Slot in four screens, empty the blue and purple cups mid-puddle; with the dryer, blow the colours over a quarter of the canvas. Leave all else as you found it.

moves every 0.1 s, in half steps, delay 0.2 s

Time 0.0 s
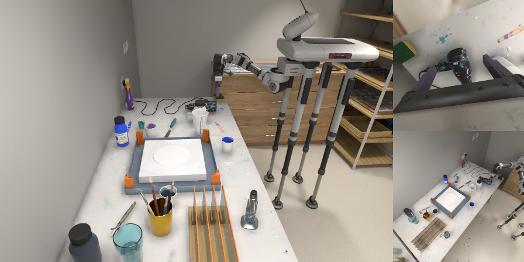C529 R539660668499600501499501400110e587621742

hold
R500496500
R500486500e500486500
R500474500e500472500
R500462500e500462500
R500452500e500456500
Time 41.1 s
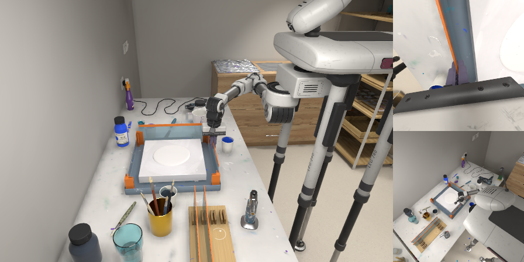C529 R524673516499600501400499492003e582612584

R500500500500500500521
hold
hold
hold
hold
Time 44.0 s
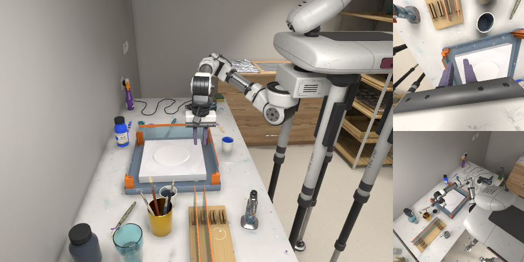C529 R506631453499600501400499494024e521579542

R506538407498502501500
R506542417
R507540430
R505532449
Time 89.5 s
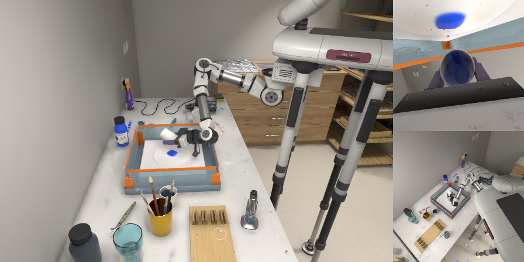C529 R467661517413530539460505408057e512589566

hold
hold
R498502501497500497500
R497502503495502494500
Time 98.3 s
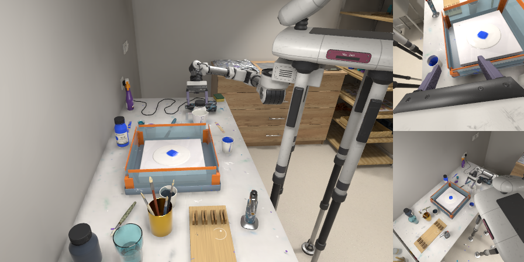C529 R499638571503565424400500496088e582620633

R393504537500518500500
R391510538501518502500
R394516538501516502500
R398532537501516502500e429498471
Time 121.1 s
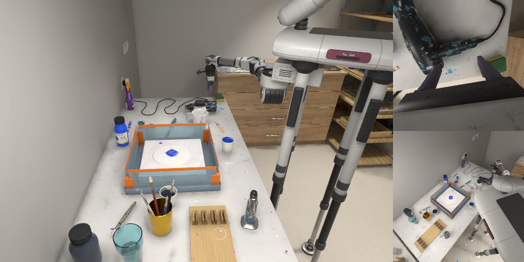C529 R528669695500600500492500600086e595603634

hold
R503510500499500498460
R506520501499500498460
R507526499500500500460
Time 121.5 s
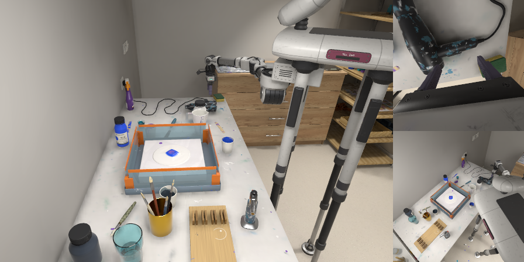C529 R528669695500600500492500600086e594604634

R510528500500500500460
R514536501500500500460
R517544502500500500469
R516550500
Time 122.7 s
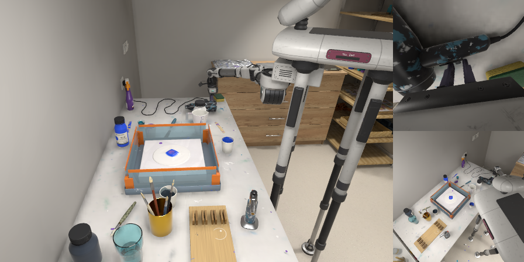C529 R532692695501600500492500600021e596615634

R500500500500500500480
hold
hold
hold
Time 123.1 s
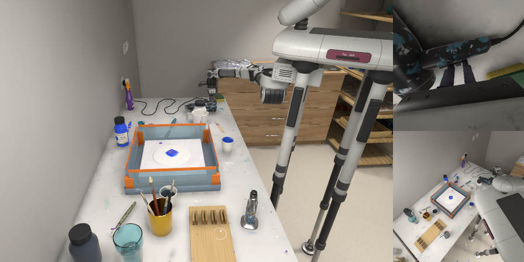C529 R532692695501600500492500600019e596615634

hold
hold
R502504499501500502500
R501506494
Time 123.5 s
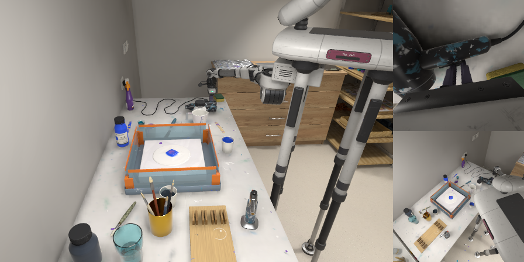C529 R532692695501600499492501600012e596615634

R503506487
R502504480
R502502477
R502502477
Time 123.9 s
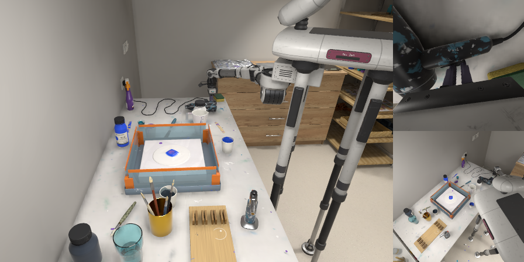C529 R532692693500600499492501600012e598615634

R502502480
R502504483
R501504489
hold
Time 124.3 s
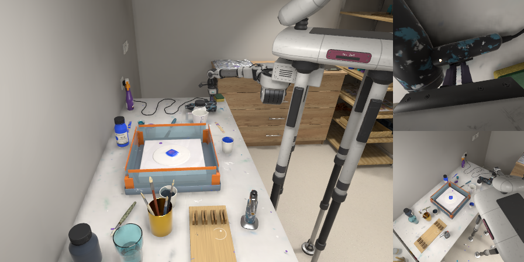C529 R532691689500600499492501600012e602613634

hold
R500504500502500499510
R500502500502500499509
hold
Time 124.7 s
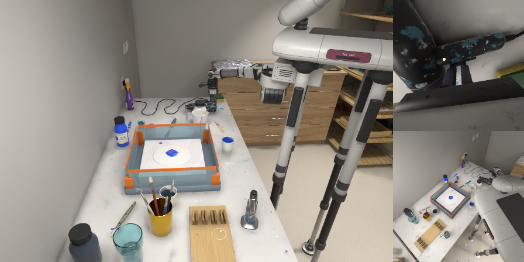C529 R532691688500600499492501600012e602613634

R500498500
R500490500
R500478500
R500458500
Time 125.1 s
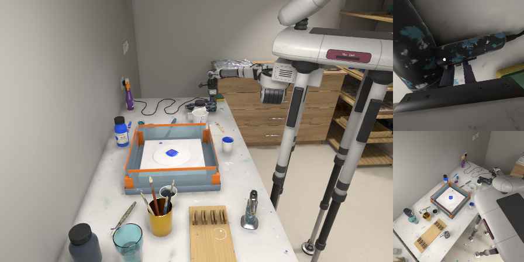C529 R532690688501600500492500600021e602612634

R500442500
R500434500
R500436500
R500452500
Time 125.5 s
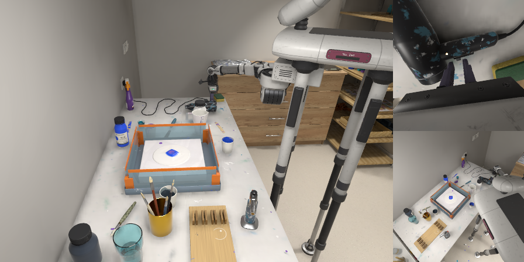C529 R532681688501600500492500600021e603606634

R500472500
R500488500
hold
hold
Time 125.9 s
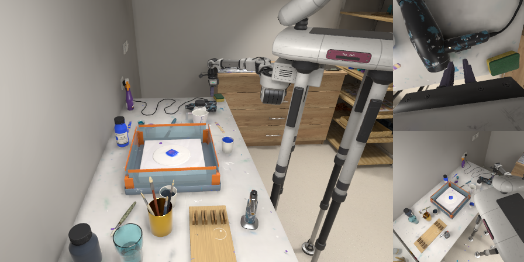C529 R532672688501600500492500600021e604603634

R498500494501500504540
R491500486499500508540
R483498473498500517540
R474498459498500523540
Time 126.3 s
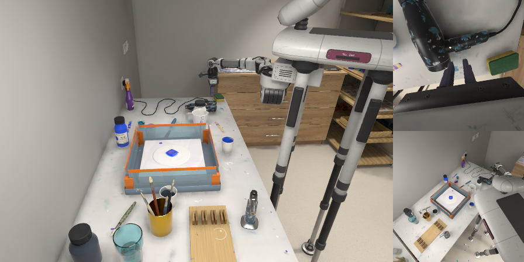C529 R532671687499600500492499600021e606603634

R471496449497500528540
R465496446496500532540
R465504448497500531540
R466512456498500525540
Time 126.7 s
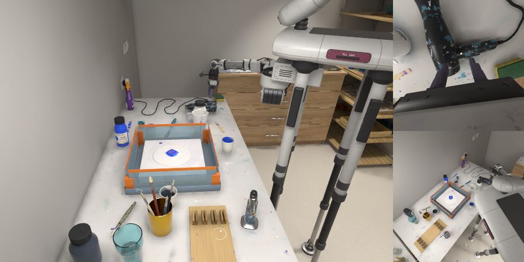C529 R526671678481598499492499600061e616606632

R473528470498500517540
R479540484499500508500
R484548493
R485550497498500501500
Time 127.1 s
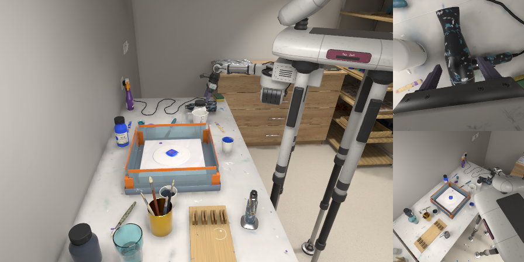C529 R519675670465594498492499600098e620612631

R483550498
R484548500
R489540499
R492528499
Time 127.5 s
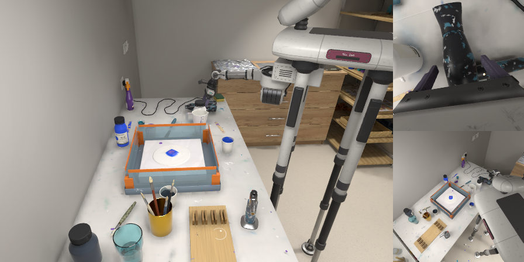C529 R516686669465593497492500600102e617618632

hold
R500504500
hold
hold
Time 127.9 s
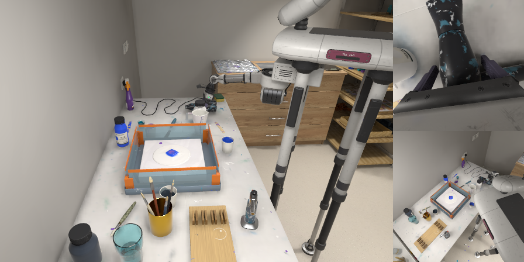C529 R514691669465593497492500600102e615620632

R500500500500500500460
R500500500500500500460
R500498500500500500460
R500498500500500500460
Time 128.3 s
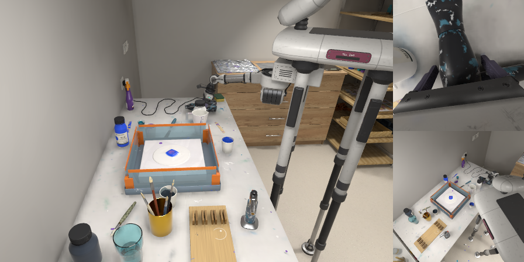C529 R514691669465593497492500600102e615620632

R500500500500500500460
R500500500500500500490
R500500500500500500490
R500500500500500500490
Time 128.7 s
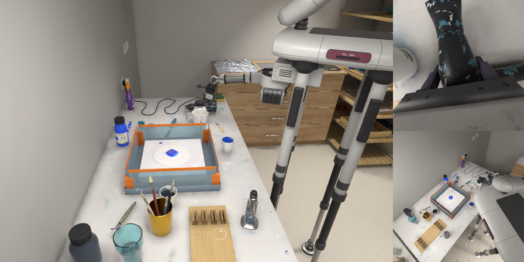C529 R514691669465593497492500600079e615620632

hold
hold
hold
hold
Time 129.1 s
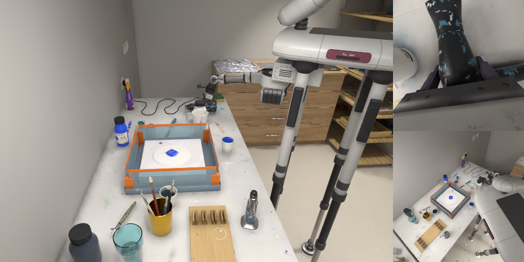C529 R514691669465593497492500600079e615620632

R500488500
R500472500
R500446500
R501424502503500500500
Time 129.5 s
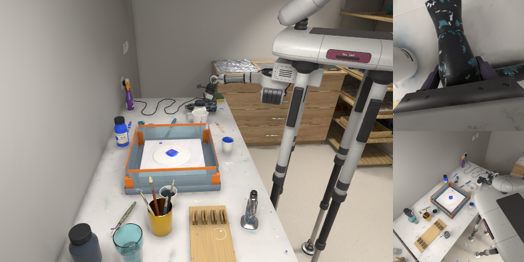C529 R514689669465593497492500600079e616619632

R501404502
R502394499
R501390492500498497500
R499390483502496496500
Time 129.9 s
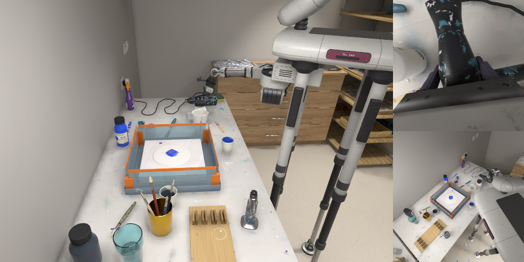C529 R514673669464593498492499600079e617609632

R497394471502492493500
R498400457502490490500
R497408443503488487500
R496416433503484485500
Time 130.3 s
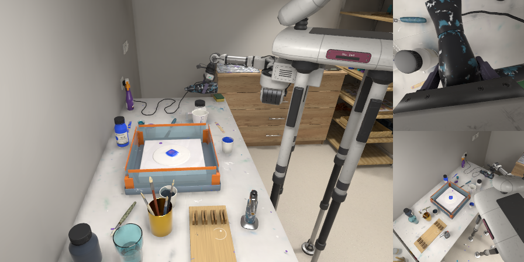C529 R514650664468595497488499599079e616596631

R494424424505482481500
R494434414506480479500
R493450407506478479500e465462492
R492464400508478478500e459480498
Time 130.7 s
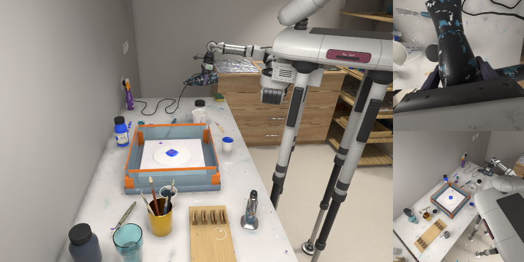C529 R513632649480598497477498597079e611583628

R493480397509476477500
R491490395509476477500
R493496394511476475500e439482496
R493498394512476477500e430498500
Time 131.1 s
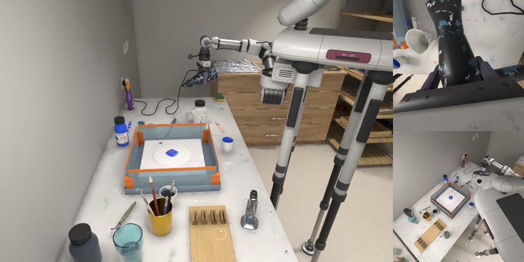C529 R511626628497600501461498592079e601577627

R491498398512474477500
R491498398513474479500
R490496397515476480500
R490496397515476480500
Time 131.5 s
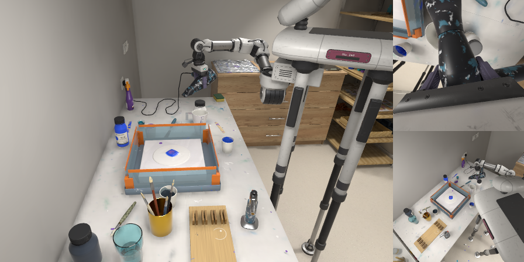C529 R509626605513598511444498583079e585573625

R490496397515476480500
R490496397516476482500
R490494400517476483500
R488494401517476483500e396508446
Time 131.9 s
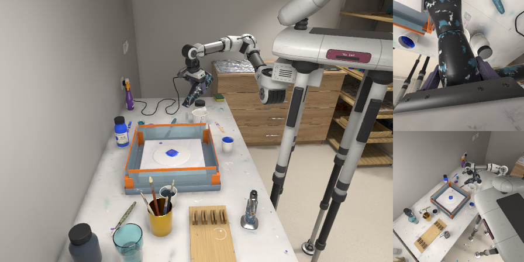C529 R507626583524593526430498572079e565567616

R488494406517478486500e399518444
R489496418515480487500
R493496441512486490500
R495496463508490494500
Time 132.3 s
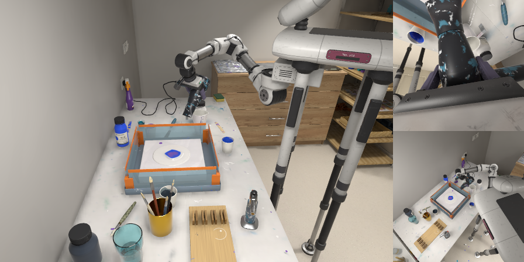C529 R504625562529586542419499558079e544567603

R497496484e488490482
hold
hold
R502498499
